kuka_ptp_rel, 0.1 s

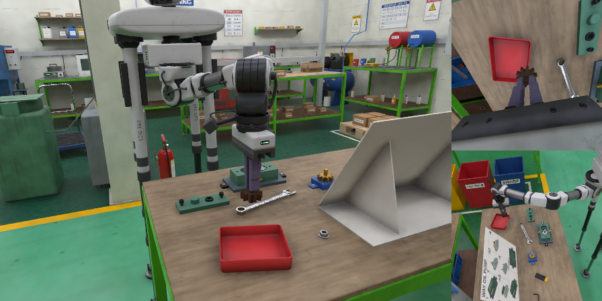R joints -34 104 96 64 75 92 -120, 878 16 137, -1 0 -100, -100 -1 1, 11. Torso joints 628. Base. Camera 1435 -237 414, -90 31 -31, 34 94 -3

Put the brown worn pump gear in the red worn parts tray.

PTP_REL {A1 2.50, A2 -1.10, A3 0.70, A4 -3.98, A5 0.59, A6 -0.24, A7 1.51}
GRIP(0.0)
